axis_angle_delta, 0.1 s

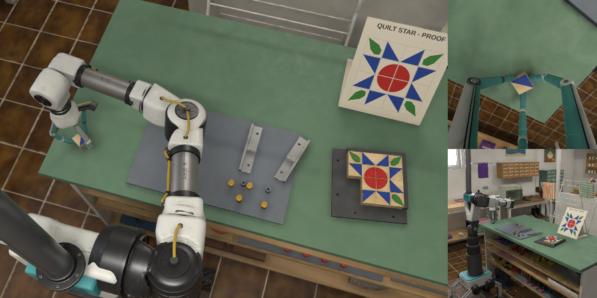R 408 249 20, 0 0 -100, -100 1 0, 40, tips 0 -27 198, 21 12 198, -23 15 199. Base. Camera -82 -333 1333, 39 10 -91, 25 -97 0

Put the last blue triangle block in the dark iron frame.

position: 0.0 0.0 0.5; gripper: 2.4; thumb: 0.0 0.9 -0.2; index: -0.8 -0.4 -0.2; middle: 1.1 -1.0 -0.3
base: 0.0 0.0 0.0
